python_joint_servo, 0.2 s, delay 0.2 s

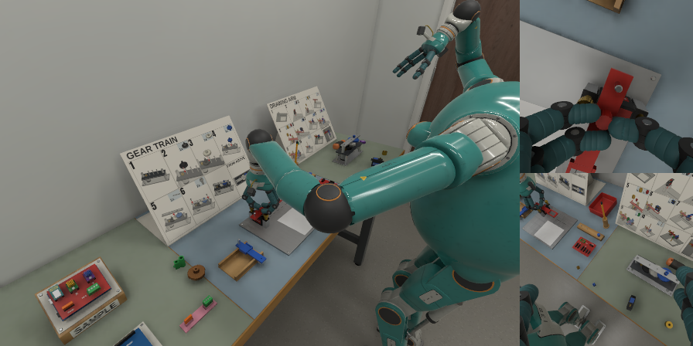R joints 66 91 13 136 -56 90 -48, 287 -199 405, 45 44 -78, 61 -79 -9, 126, tips 0 -75 146, 12 74 147, -12 74 147. L joints 50 72 -32 95 -102 95 46, 468 399 59, -1 0 -100, 95 30 -1, 1, tips 0 10 129, 12 -13 130, -12 -3 127. Torso joints 465. Base. Camera 30 897 589, 57 -64 -51, -76 -65 -2
right.servo_j([1.149, 1.596, 0.225, 2.380, -0.981, 1.570, -0.836])
right.gripper.move(0.126)
right.move_thumb(0.000, -0.075, 0.146)
right.move_index(0.012, 0.074, 0.147)
right.move_middle(-0.012, 0.074, 0.147)
left.servo_j([0.866, 1.250, -0.550, 1.654, -1.773, 1.662, 0.806])
left.gripper.move(0.001)
left.move_thumb(0.000, 0.010, 0.129)
left.move_index(0.012, -0.013, 0.130)
left.move_middle(-0.012, -0.003, 0.127)
torso.move(0.465)
base.move(0.000, 0.000, 0.000)

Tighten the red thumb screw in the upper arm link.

right.servo_j([1.146, 1.594, 0.224, 2.382, -0.983, 1.569, -0.835])
left.servo_j([0.867, 1.280, -0.584, 1.677, -1.748, 1.634, -0.070])
left.gripper.move(0.000)
left.move_thumb(0.000, 0.002, 0.123)
left.move_index(0.012, -0.005, 0.126)
left.move_middle(-0.012, -0.001, 0.126)
torso.move(0.466)
